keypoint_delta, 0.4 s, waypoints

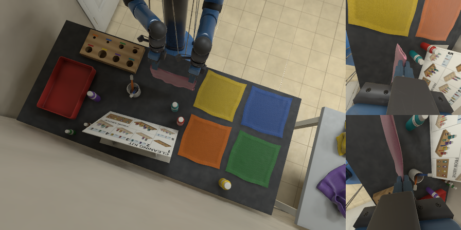R -92 986 430, -12 94 -31, -33 -33 -88, 6. L 95 986 359, -11 95 -30, -33 -32 -88, 6. Base. Camera 1188, 0 98 18, 100 0 0

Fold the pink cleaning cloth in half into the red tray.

R507462474487494479483484474 L503462466483483474488494478
